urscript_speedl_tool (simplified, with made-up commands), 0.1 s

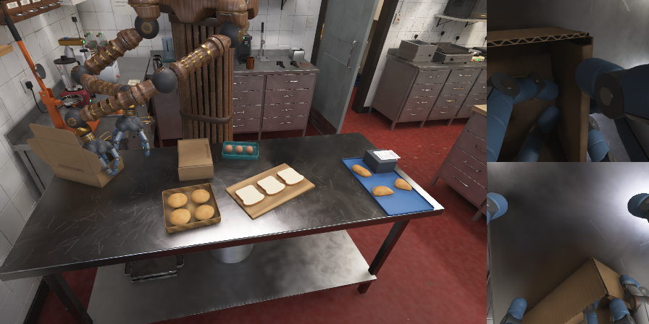R -555 774 1142, -8 97 -24, -31 -25 -92, 177, tips 0 -98 179, 98 0 179, -1 99 178, -97 0 179. L -600 810 988, 35 93 -11, 84 -26 48, 17, tips 0 12 177, 26 -3 176, 2 -25 176, -11 1 178. Base. Camera 1723, 2 59 81, 100 -4 0

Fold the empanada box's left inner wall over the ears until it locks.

right: speedl(in_tool([0.000, 0.000, 0.010, 0.00, 0.00, 0.00]), a=5)
right: rq_move(43)
right: set_thumb([0.000, 0.000, 0.000])
right: set_index([0.000, 0.000, 0.000])
right: set_middle([0.000, 0.000, 0.000])
right: set_ring([0.000, 0.000, 0.000])
left: speedl(in_tool([0.000, 0.000, 0.000, 0.00, 0.00, 0.00]), a=5)
left: rq_move(253)
left: set_thumb([0.000, 0.000, 0.000])
left: set_index([0.000, 0.000, 0.000])
left: set_middle([0.000, 0.000, 0.000])
left: set_ring([0.000, 0.000, 0.000])
set_base([0.000, 0.000, 0.00])
